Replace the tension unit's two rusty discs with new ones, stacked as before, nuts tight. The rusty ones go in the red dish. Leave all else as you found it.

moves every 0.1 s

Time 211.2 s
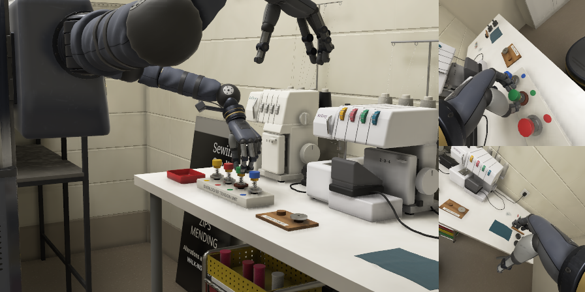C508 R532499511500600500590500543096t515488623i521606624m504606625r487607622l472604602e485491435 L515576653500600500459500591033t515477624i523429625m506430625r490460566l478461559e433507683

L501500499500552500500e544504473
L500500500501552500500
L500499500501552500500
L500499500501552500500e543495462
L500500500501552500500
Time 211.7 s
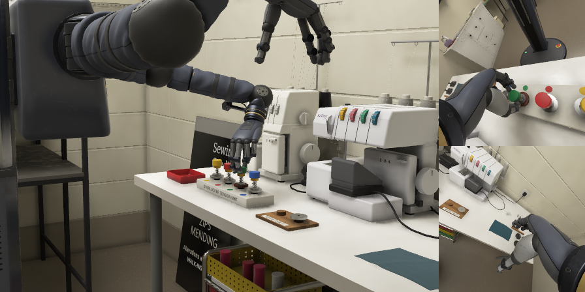C508 R532499511500600500590500544096t515488623i521606624m504606625r487607622l472604602e486491435 L515576653501600499551501586033t515477624i523429625m506430625r490460566l478461559e456508667

L501499501502549500500
L500499501502542501500
L500499502502531500500e513494485
L500500502502517500500
hold
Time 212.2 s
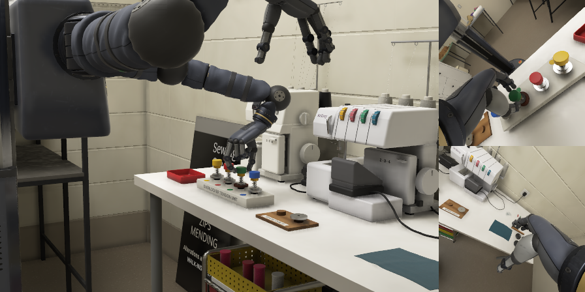C508 R532499511500600500590500544096t515488623i521606624m504606625r487607622l472604602e486491435 L515576653500600499593500537033t515477624i523429625m506430625r490460566l478461559e465506656

hold
hold
Lt500495500i500504500m500505500
hold
Li500504500m500505500
Li500499500m500501500
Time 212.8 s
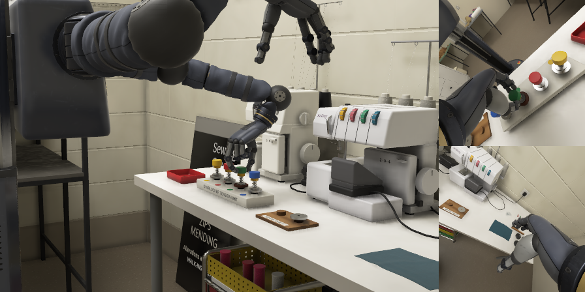C508 R532499511500600500590500544096t515488623i521606624m504606625r487607622l472604602e486491435 L515576653500600500593500536026t515474624i523433625m506434625r490460566l478461559e466506656

Lt502484495i499506498m500507497r500500498l501499498
Lt503474491i499511497m500511495r500500497
L499500500500496500500t503474491i499511497m500512495r500500497l501499497
L499499500500484500500t503473490i499512497m499513495r500500497
L499499500500471500500t504471489i498512496m499513494r500500497l500500498
L499499500499459500500t504470489i498514496m499514494r500500497l500500498e481501523
